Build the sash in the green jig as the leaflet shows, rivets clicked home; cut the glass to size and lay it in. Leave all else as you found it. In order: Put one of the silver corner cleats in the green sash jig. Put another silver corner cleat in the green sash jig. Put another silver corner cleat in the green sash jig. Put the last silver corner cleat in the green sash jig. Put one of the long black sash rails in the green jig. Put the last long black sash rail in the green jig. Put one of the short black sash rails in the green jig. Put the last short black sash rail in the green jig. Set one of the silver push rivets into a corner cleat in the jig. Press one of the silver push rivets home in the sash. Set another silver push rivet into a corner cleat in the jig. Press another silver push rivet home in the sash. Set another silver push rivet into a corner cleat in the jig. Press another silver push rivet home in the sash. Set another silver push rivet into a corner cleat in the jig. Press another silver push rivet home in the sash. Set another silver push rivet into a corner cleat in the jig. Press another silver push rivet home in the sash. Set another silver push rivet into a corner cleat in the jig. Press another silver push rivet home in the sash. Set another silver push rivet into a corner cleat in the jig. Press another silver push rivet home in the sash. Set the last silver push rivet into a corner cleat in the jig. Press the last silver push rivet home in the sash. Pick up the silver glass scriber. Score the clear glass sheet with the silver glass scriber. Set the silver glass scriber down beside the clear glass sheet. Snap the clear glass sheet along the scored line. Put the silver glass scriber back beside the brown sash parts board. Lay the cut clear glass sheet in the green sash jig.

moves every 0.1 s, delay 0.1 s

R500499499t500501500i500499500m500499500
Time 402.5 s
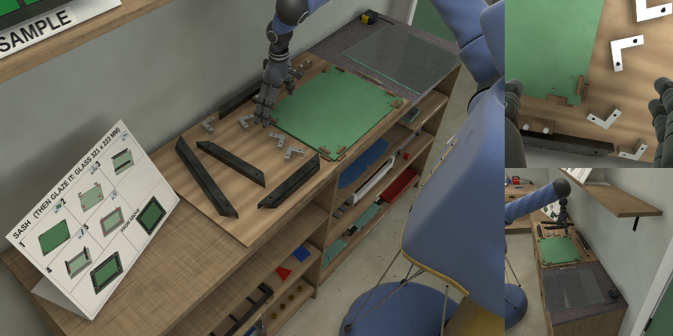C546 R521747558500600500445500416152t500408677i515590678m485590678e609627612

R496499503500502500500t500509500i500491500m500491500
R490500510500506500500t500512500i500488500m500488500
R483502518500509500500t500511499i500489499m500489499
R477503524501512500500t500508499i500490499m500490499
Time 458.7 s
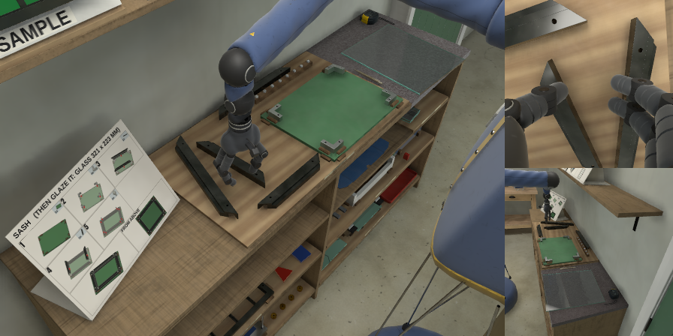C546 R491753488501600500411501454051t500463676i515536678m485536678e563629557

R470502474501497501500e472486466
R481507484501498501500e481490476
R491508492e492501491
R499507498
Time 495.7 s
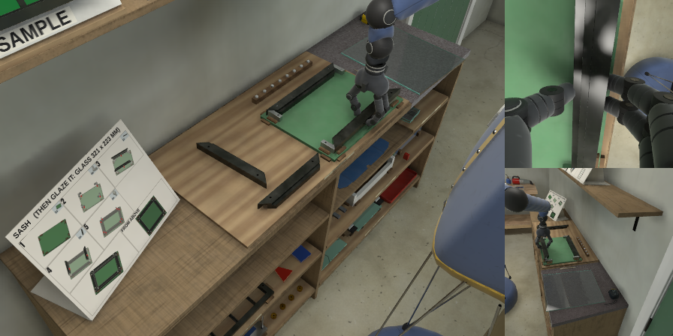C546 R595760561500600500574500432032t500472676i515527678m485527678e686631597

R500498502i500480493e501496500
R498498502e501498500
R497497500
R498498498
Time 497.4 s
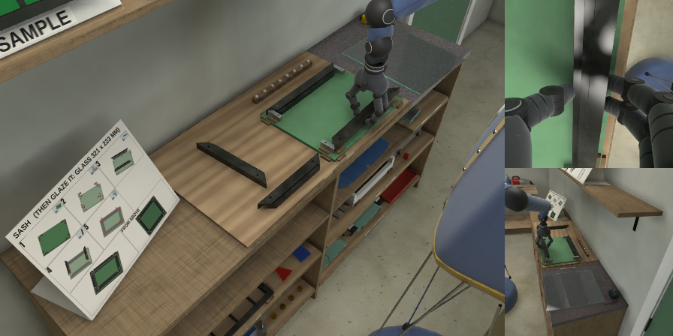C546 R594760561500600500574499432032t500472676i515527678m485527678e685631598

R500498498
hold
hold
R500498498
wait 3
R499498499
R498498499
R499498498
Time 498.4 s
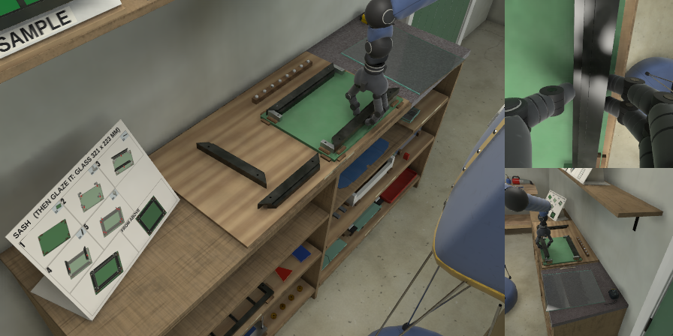C546 R594760561500600500574499432032t500472676i515527678m485527678e684631598

R500498496
R501498495
R503498497
R503498499
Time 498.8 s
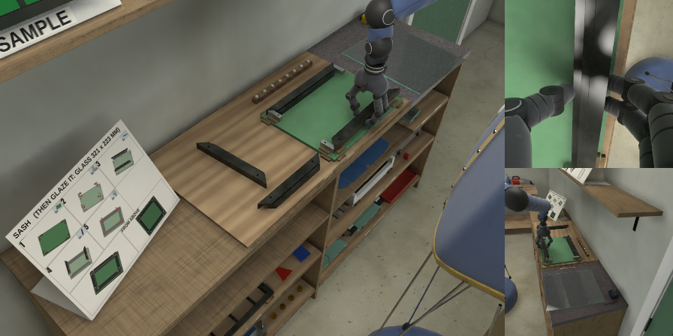C546 R594760561500600500574499432032t500472676i515527678m485527678e684631598

R502498501
R501498502
R499498501
R497498499
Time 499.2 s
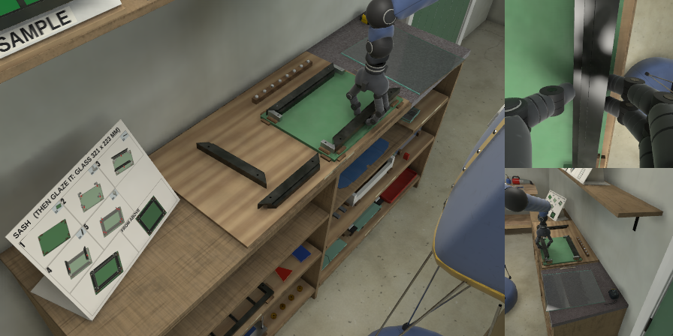C546 R594760562500600500574499432032t500472676i515527678m485527678e685631598

R497498498
R499498497
R502498497
hold
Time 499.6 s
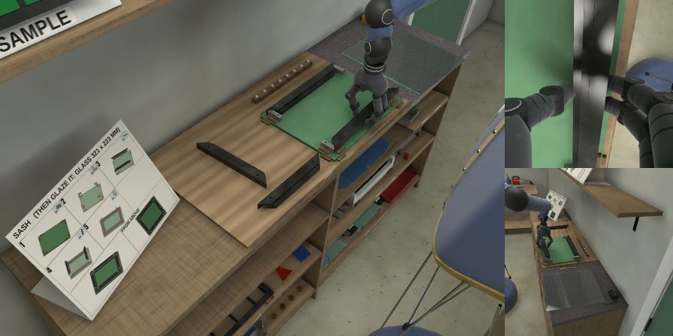C546 R594760561500600500574499433032t500472676i515527678m485527678e684631598

hold
hold
R499498499
R498498499
R498498498
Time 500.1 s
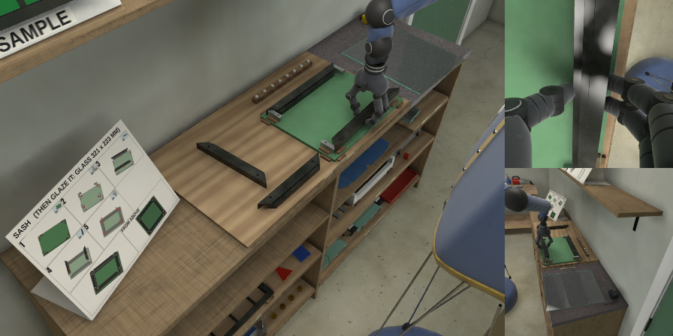C546 R594760561500600500574499432032t500472676i515527678m485527678e684631598

R500498496
R501498495
R503498496
R503498499
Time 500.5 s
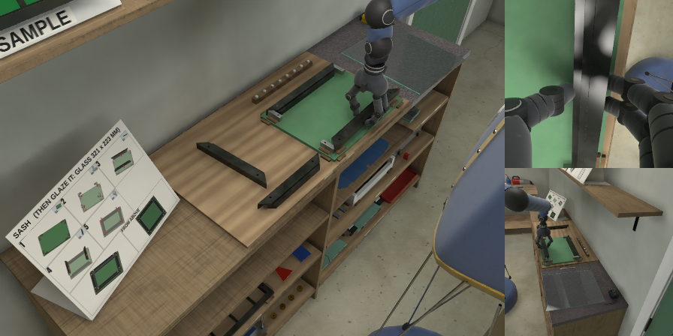C546 R594760561500600500574499432032t500472676i515527678m485527678e684631598

R502498501
R501498502
R499498501
R497498500e497497500
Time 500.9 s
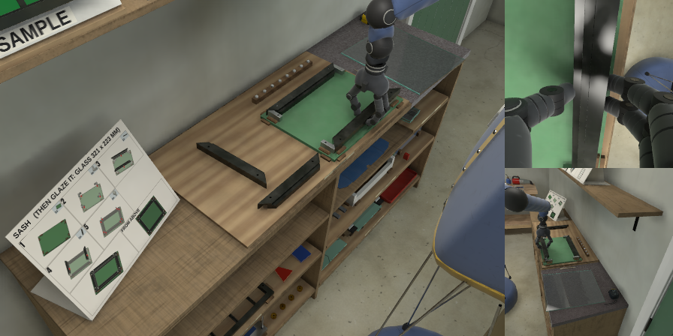C546 R595760561500600500574499432032t500472676i515527678m485527678e685631597

R497498498
R499497497
R501497496
hold
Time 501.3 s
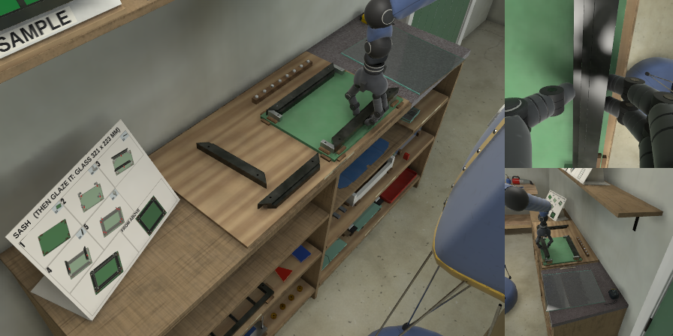C546 R594760561500600500574499433032t500472676i515527678m485527678e684630598

R501498498
hold
hold
R500501499
R500503499
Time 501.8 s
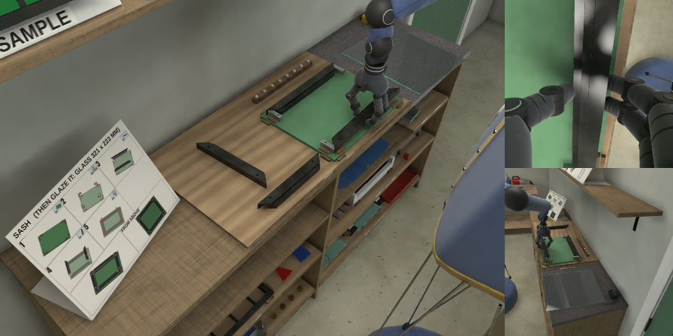C546 R594760561500600500574500432032t500472676i515527678m485527678e684630598

R500504498
R500505498
R500504498
R500503498
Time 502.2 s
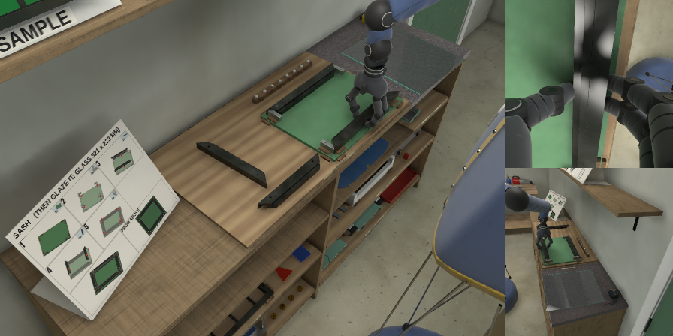C546 R594763561500600499574499432032t500472676i515527678m485527678e684631598

hold
R500499499
Rt500523492m500480493
hold
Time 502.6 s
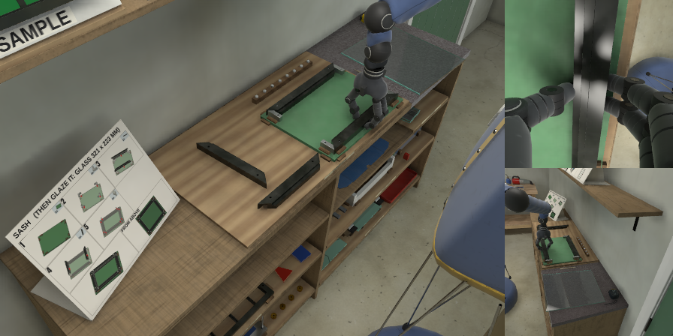C546 R594764561500600499574499432032t500472676i515527678m485527678e683632598

hold
R500499498
R500501498
hold
hold
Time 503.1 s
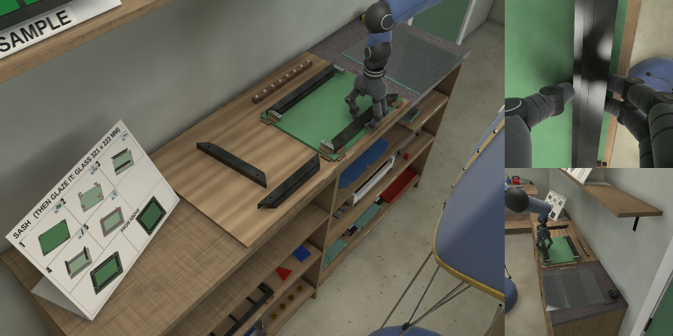C546 R594764561500600499574499432032t500472676i515527678m485527678e683632598

Rt500512496i500490497m500490497
Rt500501500i500499500m500499500
Rt500499500i500502500m500501500
Rt500498500i500503500m500503500
Rt500497500i500504500m500503500
Rt500493500i500507500m500507500
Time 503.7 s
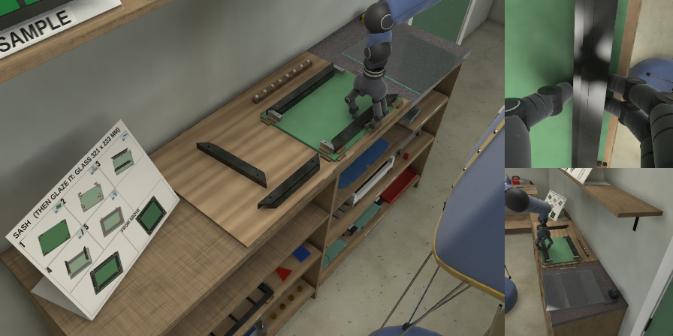C546 R594764561500600500574499432037t500470676i515529678m485529678e683632598

Rt500492500i500508500m500508500
Rt500492500i500508500m500508500
Rm500506500
Rt500497501i500504501m500504501
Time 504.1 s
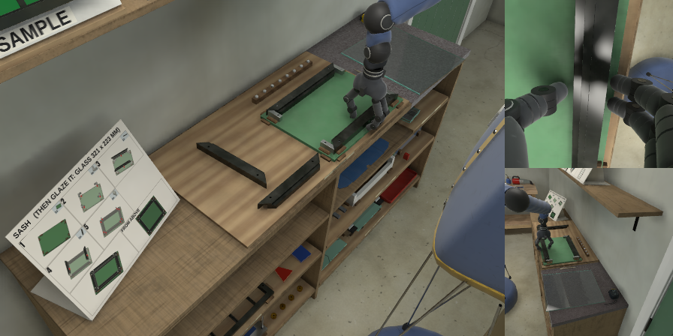C546 R594764561500600500574499432052t500461676i515536677m485536677e683632598

R501500499t500501500i500499500m500499500
Rt500508499i500492499m500492499
R501494499t500516496i500487497m500486497
R501482498t500518495i500486497m500486497
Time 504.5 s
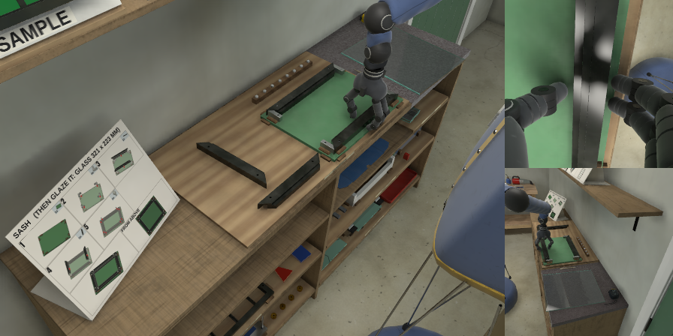C546 R594764561500600500574500432041t500468675i515532677m485532677e684632598

R494474491t500495501i500503501m500504501
R482475478t500488504i500509503
R472482468i500509502
R466491462e447494503
